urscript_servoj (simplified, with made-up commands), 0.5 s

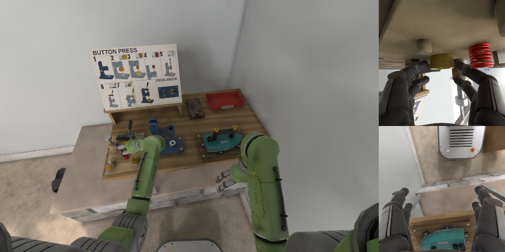R joints 0 -61 90 89 105 164 15, 335 -197 98, 0 0 -100, 0 100 0, 126, tips 18 -74 147, 18 74 147, -18 74 147, -18 -74 147. L joints -9 8 8 87 96 96 123, 590 323 35, 42 75 -51, -85 53 8, 54, tips 18 35 147, 18 -35 147, -18 -35 147, -18 35 147. Torso joints 670. Base. Camera 110 -3 706, 66 -2 -75, -3 -100 0
right: servoj([-0.0016, -1.0617, 1.5786, 1.5458, 1.8370, 2.8704, 0.2678])
right: rq_move(0)
right: set_thumb([0.018, -0.074, 0.147])
right: set_index([0.018, 0.074, 0.147])
right: set_middle([-0.018, 0.074, 0.147])
right: set_ring([-0.018, -0.074, 0.147])
left: servoj([-0.1542, 0.1366, 0.1431, 1.5225, 1.6787, 1.6750, 2.1533])
left: rq_move(147)
left: set_thumb([0.018, 0.035, 0.147])
left: set_index([0.018, -0.035, 0.147])
left: set_middle([-0.018, -0.035, 0.147])
left: set_ring([-0.018, 0.035, 0.147])
set_torso([0.670])
set_base([0.000, 0.000, 0.0000])

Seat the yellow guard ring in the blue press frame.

left: servoj([-0.1537, 0.1362, 0.1435, 1.5234, 1.6800, 1.6738, 2.1528])
left: rq_move(200)
left: set_thumb([0.018, 0.016, 0.143])
left: set_index([0.018, -0.010, 0.141])
left: set_middle([-0.018, -0.010, 0.141])
left: set_ring([-0.018, 0.010, 0.141])
set_base([0.000, 0.000, 0.0002])
